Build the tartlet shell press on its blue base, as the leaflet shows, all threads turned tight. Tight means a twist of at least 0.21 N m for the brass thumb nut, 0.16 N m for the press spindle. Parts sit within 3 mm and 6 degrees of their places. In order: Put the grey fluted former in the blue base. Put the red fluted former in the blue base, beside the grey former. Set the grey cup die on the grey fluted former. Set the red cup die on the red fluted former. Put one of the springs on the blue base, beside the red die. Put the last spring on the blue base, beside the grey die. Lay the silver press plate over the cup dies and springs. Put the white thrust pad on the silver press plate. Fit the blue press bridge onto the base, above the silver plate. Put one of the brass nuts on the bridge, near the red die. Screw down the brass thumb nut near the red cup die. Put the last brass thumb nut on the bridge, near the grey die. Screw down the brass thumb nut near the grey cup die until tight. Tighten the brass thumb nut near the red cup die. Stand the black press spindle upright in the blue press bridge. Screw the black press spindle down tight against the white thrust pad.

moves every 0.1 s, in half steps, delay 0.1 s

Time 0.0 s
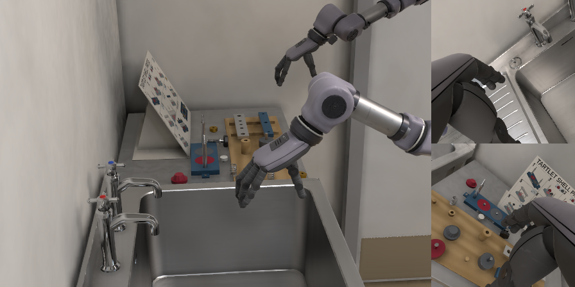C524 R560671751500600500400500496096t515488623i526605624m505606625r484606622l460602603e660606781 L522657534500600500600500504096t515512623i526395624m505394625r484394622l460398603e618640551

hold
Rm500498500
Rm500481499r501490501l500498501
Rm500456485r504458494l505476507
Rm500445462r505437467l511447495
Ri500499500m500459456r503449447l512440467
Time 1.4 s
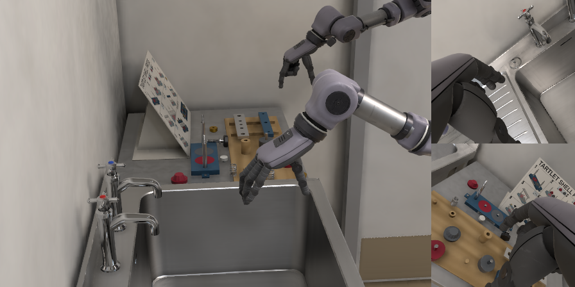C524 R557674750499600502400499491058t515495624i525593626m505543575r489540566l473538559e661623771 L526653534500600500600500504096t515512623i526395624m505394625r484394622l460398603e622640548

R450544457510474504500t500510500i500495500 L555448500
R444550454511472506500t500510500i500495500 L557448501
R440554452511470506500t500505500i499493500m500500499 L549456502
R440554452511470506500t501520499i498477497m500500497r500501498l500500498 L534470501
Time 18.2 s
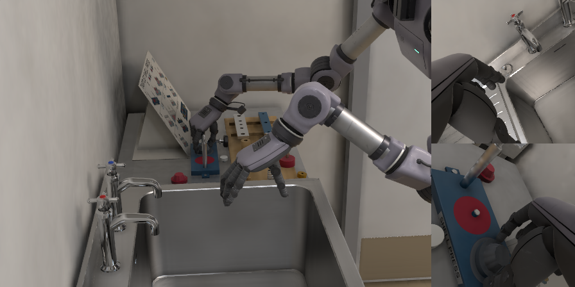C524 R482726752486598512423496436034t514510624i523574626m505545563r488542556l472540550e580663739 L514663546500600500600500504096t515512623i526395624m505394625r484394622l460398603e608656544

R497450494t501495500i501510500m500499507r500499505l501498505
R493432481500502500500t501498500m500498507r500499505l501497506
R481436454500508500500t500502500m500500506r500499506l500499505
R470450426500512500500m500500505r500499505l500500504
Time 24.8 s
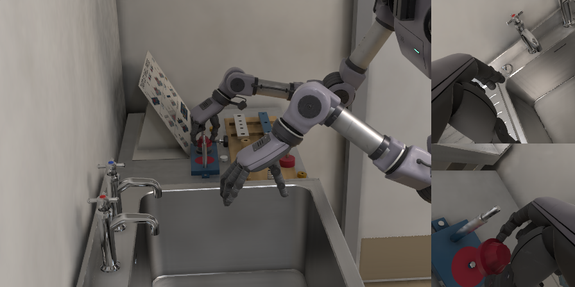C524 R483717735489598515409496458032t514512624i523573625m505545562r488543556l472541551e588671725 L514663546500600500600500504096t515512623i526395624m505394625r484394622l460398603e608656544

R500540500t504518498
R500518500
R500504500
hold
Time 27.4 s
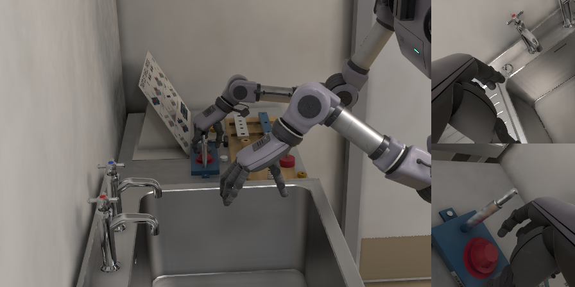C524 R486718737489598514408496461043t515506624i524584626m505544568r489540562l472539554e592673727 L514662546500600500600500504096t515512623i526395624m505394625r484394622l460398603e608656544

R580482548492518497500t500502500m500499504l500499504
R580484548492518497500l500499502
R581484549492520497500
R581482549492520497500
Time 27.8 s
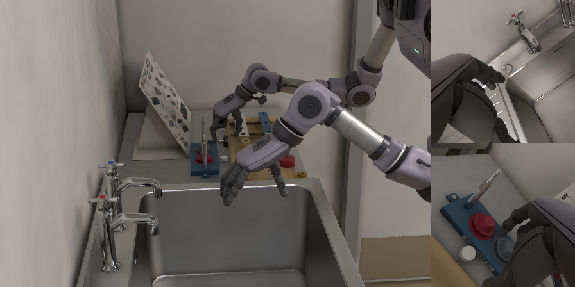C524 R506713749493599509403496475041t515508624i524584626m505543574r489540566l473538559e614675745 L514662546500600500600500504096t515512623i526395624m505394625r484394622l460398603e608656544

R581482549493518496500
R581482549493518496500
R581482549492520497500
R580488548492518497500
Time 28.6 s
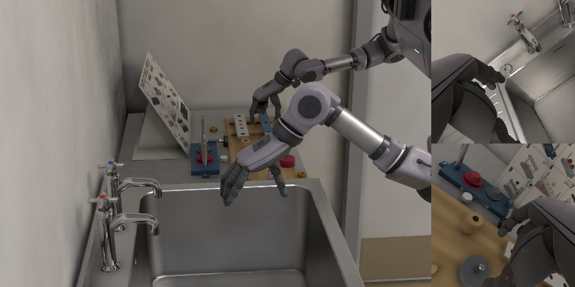C524 R537712767499600500400499500041t515508624i524584626m505543574r489540566l473538559e642653776 L514663546500600500600500504096t515512623i526395624m505394625r484394622l460398603e608656544

R499520501
R500504500500500500500
R500500500
hold
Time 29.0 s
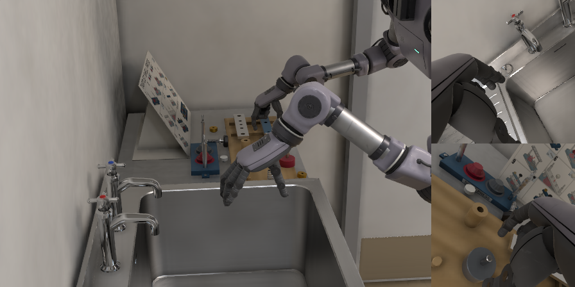C524 R537715767499600500400499500041t515508624i524584626m505543574r489540566l473538559e642655773 L514663546500600500600500504096t515512623i526395624m505394625r484394622l460398603e608656544

R500502500
R500512500
R500526500
R499538499
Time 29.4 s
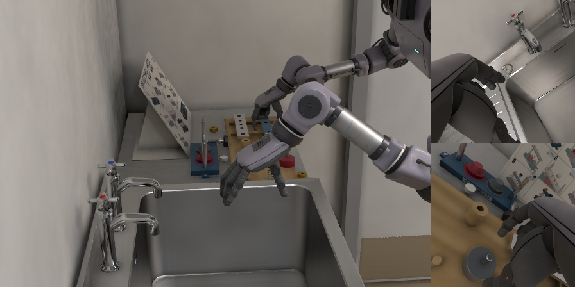C524 R537717767499600500400499500041t515508624i524584626m505543574r489540566l473538559e642657771 L514663546500600500600500504096t515512623i526395624m505394625r484394622l460398603e608656544

R497544500
R499540501
R500528500
R500516500
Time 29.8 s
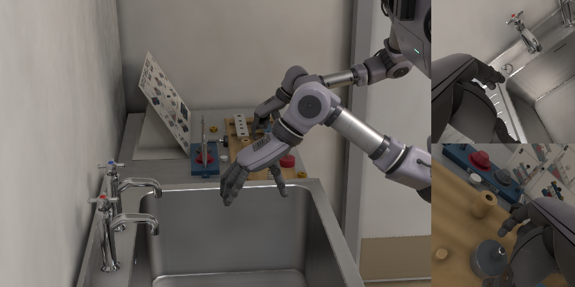C524 R536725767499600500400499500041t515508624i524584626m505543574r489540566l473538559e641662766 L514663546500600500600500504096t515512623i526395624m505394625r484394622l460398603e608656544

hold
hold
R500498500
hold
hold
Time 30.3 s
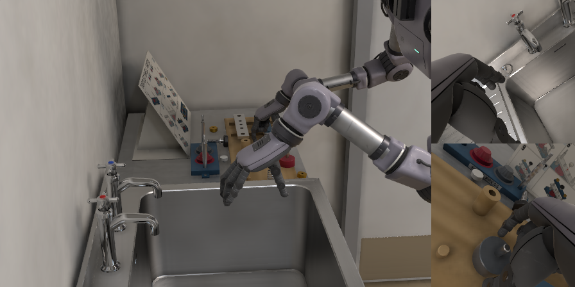C524 R536727767499600500400499500041t515508624i524584626m505543574r489540566l473538559e641664764 L514663546500600500600500504096t515512623i526395624m505394625r484394622l460398603e608656544

Rt500502500i500496500
Rt500503500i500495500
Rt500503500i500495500
Rt500503500i500495500
Rt500503500i500495500
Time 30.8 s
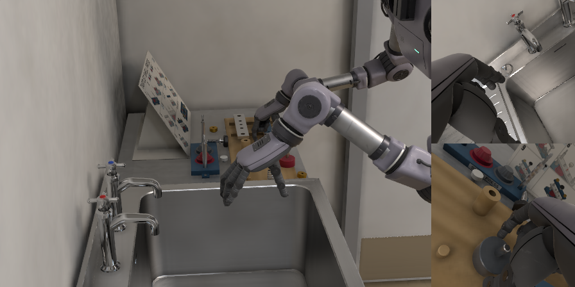C524 R536727767499600500400499500036t515510624i523580626m505543574r489540566l473538559e641663764 L514663546500600500600500504096t515512623i526395624m505394625r484394622l460398603e608656544

Rt500503500i500495500
Rt500503500i500495500
Rt500502500i500497500
Rt500508499i499492498m500500498r500501498l500500499
Rt501514498i499486497m500500497r500500497l500500497
Rt501516498i499485497m500500497r500500497
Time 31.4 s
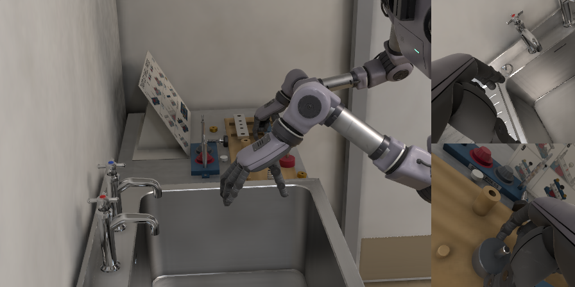C524 R536727767499600500400499500031t515513624i523575625m505543573r489540565l473538559e641663764 L514663546500600500600500504096t515512623i526395624m505394625r484394622l460398603e608656544

Rt502517498i499484497m500500497r500500497
Rt502517498m500500497r500500497l500500498
Rm500500497r500500497l500500498
Rm500500497r500500497l500500498
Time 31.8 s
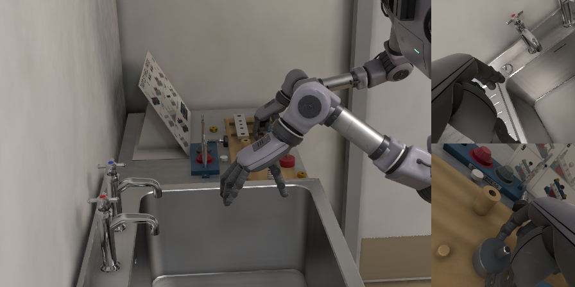C524 R537727767499600500400499500030t514514624i523574626m505544569r489540561l473538556e641664764 L514663546500600500600500504096t515512623i526395624m505394625r484394622l460398603e608656544

R500490500t503517498i499484496m500500497r500501497l500501498
R500474500
R490452498500496500500m500500497r500501498l500501498
R477430494499492501500
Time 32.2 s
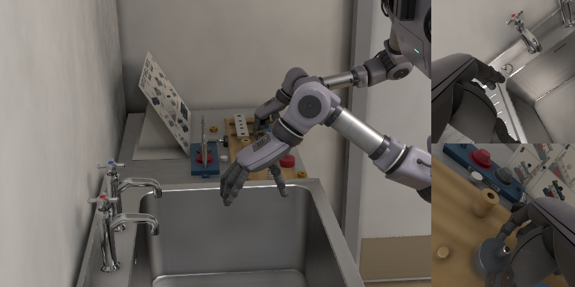C524 R536723767499600500400499500030t514514624i523574625m505544566r488541557l473539553e641660768 L514663546500600500600500504096t515512623i526395624m505394625r484394622l460398603e608656544

R452428488500484500500
R425444483499474499500m500501499r500501499l500501499
R407464476499466499500
R403478474500464500500
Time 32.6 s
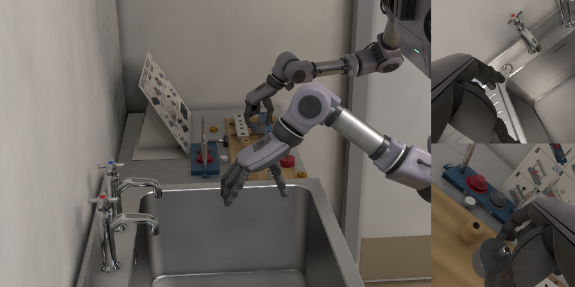C524 R524710764499600500401499485030t514514624i523574625m505544563r488542556l472539552e627661768 L514663546500600500600500504096t515512623i526395624m505394625r484394622l460398603e608656544

R399486473500462500500
R400488474500464500500
R399488476501464501500
R399490476501464501500
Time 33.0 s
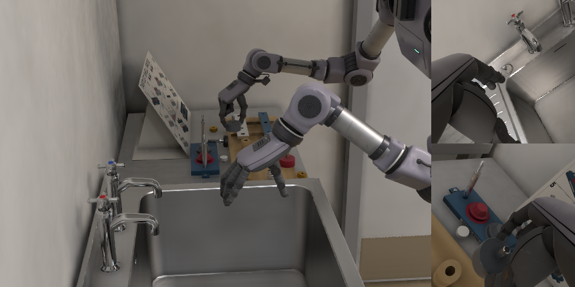C524 R505707758500600499408499461030t514514624i523574625m505545563r488542556l472540551e606665758 L514663546500600500600500504096t515512623i526395624m505394625r484394622l460398603e608656544

R406504474501466501500
R427530482501472501500
R454546486501482501500
R480544494501492501500
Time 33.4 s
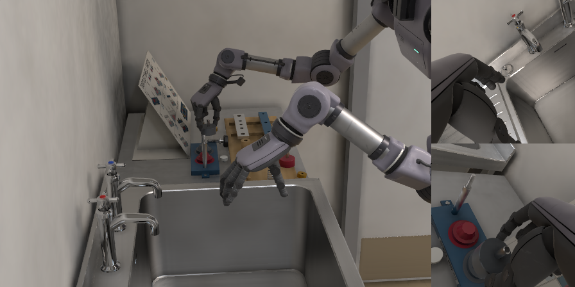C524 R485709753500600499421499439030t514514624i523574625m505545563r488542556l472540551e579659746 L514662546500600500600500504096t515512623i526395624m505394625r484394622l460398603e608656544

R497532500
R500514503
hold
hold
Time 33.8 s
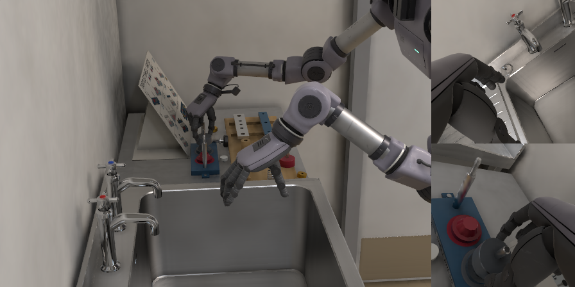C524 R482716752499600499423499436030t514514624i523574625m505545563r488542556l472540551e574656743 L514663546500600500600500504096t515512623i526395624m505394625r484394622l460398603e608656544

hold
R500506503
R499514504
R499516501
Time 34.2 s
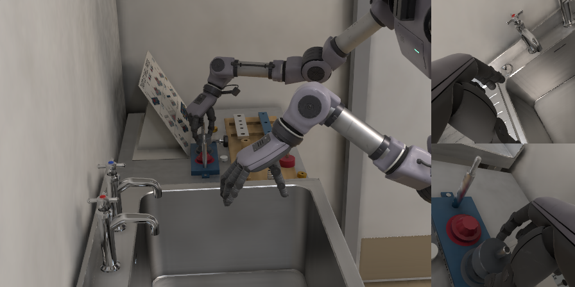C524 R482717753499600499423499436030t514514624i523574625m505545563r488542556l472540551e573655742 L514663546500600500600500504096t515512623i526395624m505394625r484394622l460398603e608656544

R500518500
R500518500
R500514500t504517498r500501500
hold
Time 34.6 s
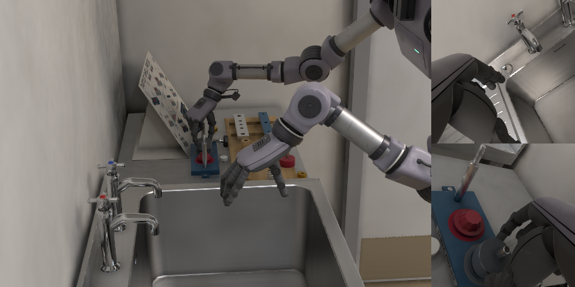C524 R482721753499600499423499436030t514514624i523574625m505545563r488542556l472540551e572655742 L514663546500600500600500504096t515512623i526395624m505394625r484394622l460398603e608656544

R500502500
hold
hold
R500502500t501513499i499488498
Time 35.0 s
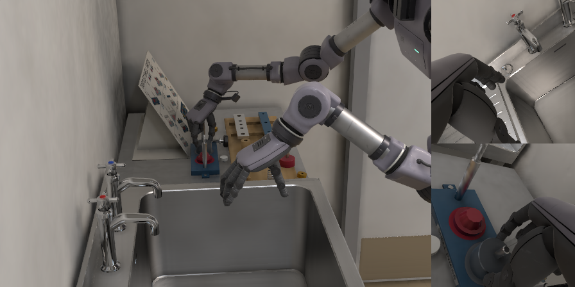C524 R482722753499600499423499436031t516513624i523574625m505545563r488543556l472540551e572654742 L514663546500600500600500504096t515512623i526395624m505394625r484394622l460398603e608656544

Rt500504500i499496500
R500500500t500499500i500501500
hold
R500498500t500499500
R500492500i500501500
R500482500t500497500i500503500
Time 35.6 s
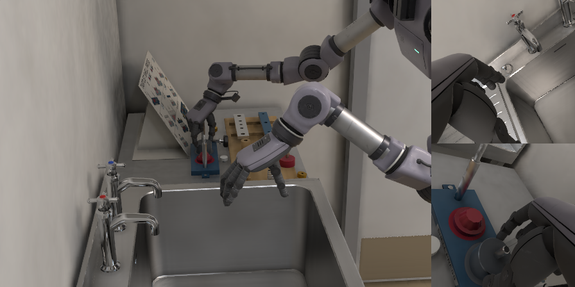C524 R482721753499600499423499436034t515511625i523576626m505545563r488543556l472540551e572655742 L514663546500600500600500504096t515512623i526395624m505394625r484394622l460398603e608656544

R501470501t501494500i501509500m500499503r500499503l500499502
R503444500t500495500m500500506r500498506l500499504
R509428497t500499500m500500506r500497507l500499505
R537436489499496499500i500501500m500500506r500498506l500499505
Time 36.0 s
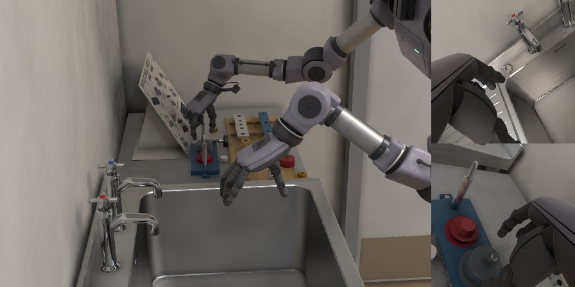C524 R483710752499600500423499436043t516507625i524584626m505544568r489541561l473539555e576657744 L514663546500600500600500504096t515512623i526395624m505394625r484394622l460398603e608656544

R570458477499492499500t499502500m500499505r500499504l500499504
R591484470499490499500
R601498466499488499500m500500502r500500502
R600504468499488499500r500500501l500500501
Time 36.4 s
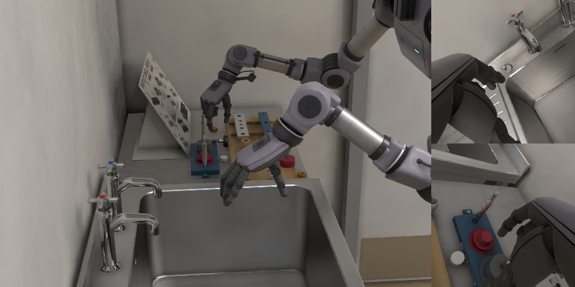C524 R501704747499600500428499431040t515508625i524584626m505543573r489540565l473538559e596665752 L514663546500600500600500504096t515512623i526395624m505394625r484394622l460398603e608656544

R600506468499490499500
R598506466497490500500m500500501
R598506466497488500500
R601504466499488499500
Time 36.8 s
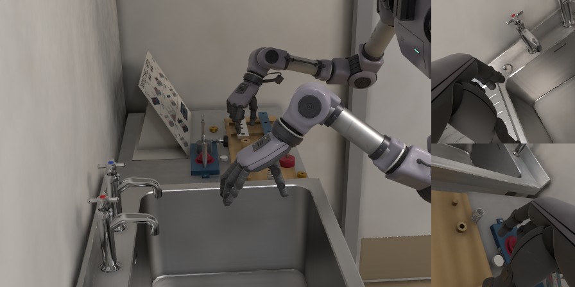C524 R520705740499600499433499426041t515508625i524584626m505543574r489540566l473538560e612667758 L514662546500600500600500504096t515512623i526395624m505394625r484394622l460398603e608656544

R602504468499490499500
R600506468499490499500
R595508469499488499500
R574524476497490500500
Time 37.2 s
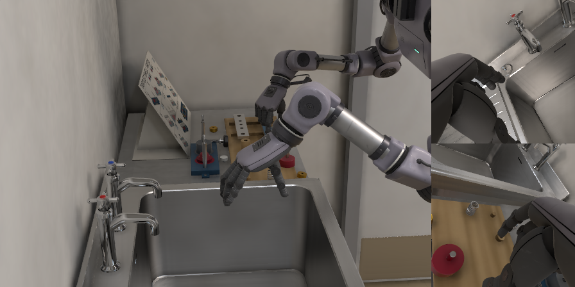C524 R544706732499600500440499420040t515508625i524584626m505543574r489540566l473538560e637660770 L514663546500600500600500504096t515512623i526395624m505394625r484394622l460398603e608656544

R551540484
R524544491499498499500
R507536496
R500520500
